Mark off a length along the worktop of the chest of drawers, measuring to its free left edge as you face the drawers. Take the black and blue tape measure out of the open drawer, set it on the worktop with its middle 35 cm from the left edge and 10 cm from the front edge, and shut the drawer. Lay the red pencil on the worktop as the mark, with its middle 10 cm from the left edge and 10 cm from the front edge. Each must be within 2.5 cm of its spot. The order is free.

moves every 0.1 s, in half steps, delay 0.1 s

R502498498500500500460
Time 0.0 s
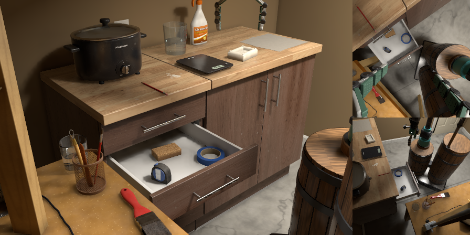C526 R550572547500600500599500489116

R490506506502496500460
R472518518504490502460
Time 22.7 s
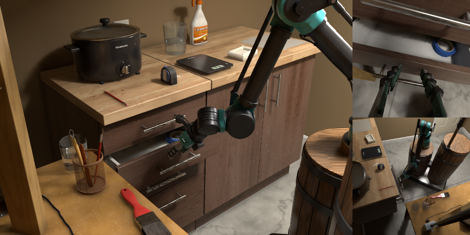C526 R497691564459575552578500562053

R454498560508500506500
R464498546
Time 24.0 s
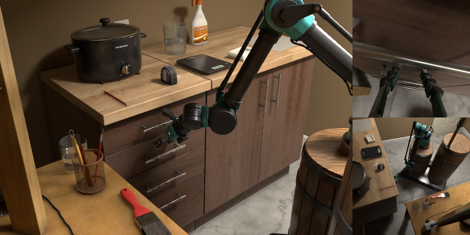C526 R488690575457572554578500562053

R548446440
R548448442
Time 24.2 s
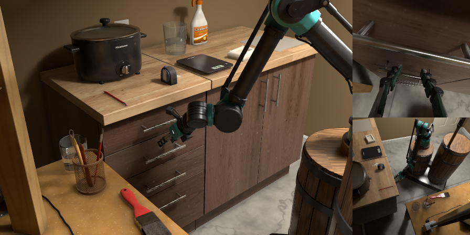C526 R492685569457572554578500563053

R540456450
R528466462
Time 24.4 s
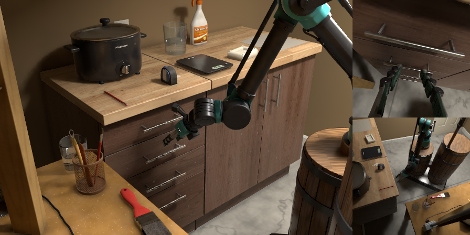C526 R497679563457572554578500562053

R520476476
R512486488
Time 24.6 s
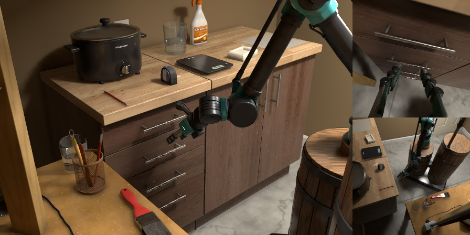C526 R500676560457572554578500562053

R504494496
hold
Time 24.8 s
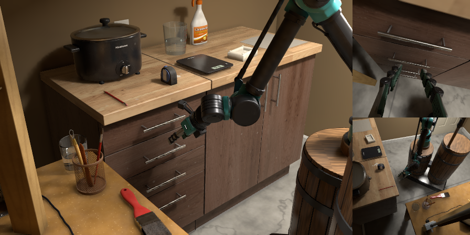C526 R501675559457572554578500562053

hold
hold
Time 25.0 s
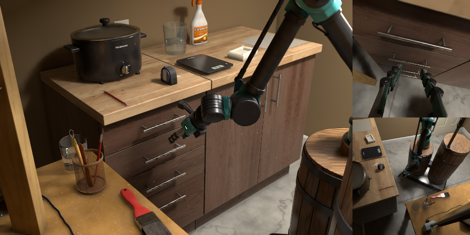C526 R501675559457572554578500562053

hold
hold
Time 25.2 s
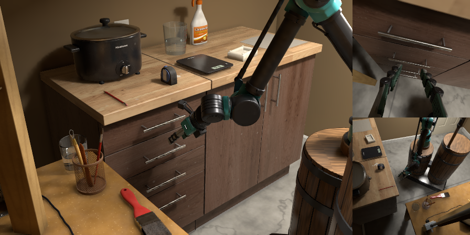C526 R501675559457572554578500562053

hold
hold
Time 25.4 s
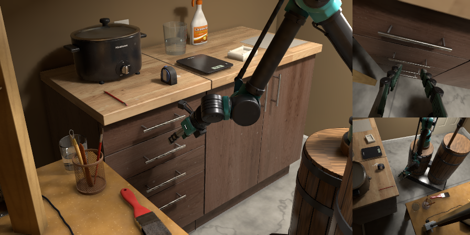C526 R501675559457572554578500562053

hold
hold
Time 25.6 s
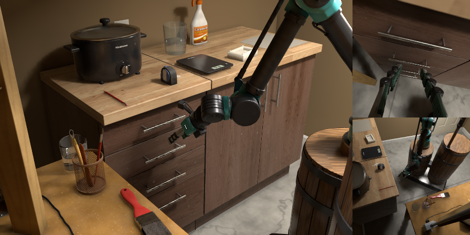C526 R501675559457572554578500562053

done
